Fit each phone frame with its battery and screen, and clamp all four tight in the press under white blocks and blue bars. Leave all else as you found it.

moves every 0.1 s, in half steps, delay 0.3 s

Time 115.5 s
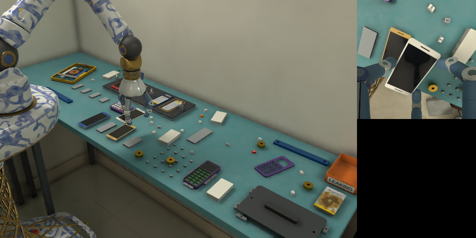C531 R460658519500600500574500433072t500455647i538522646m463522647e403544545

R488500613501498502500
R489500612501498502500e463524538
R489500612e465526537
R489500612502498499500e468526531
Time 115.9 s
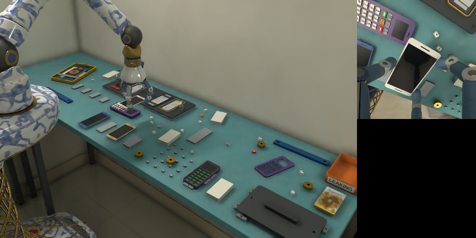C531 R458658543499600500575500434072t500455647i538522646m463522647e394547553

R488498610e474528528
R489498612i499498500m500498500
R489500612503498501500
R489502612
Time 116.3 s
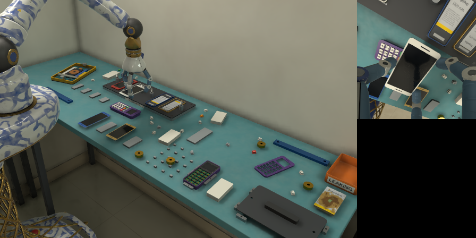C531 R456658564499600500576500435072t500455647i538522646m463522647e388552559

R488504610502498499500
R489512607502498499500
R491534588
R496552566
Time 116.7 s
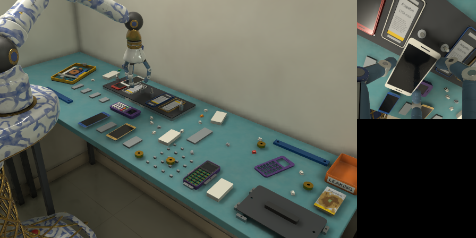C531 R453658587499600500576501435072t500455647i538522647m462522647e385559564

R499554536
R499544512
R502524499e500516504
hold
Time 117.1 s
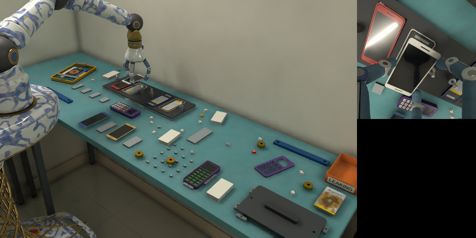C531 R451667605499600499577501436072t500455647i538522647m462522647e387572570

hold
hold
hold
R500506500500498500500
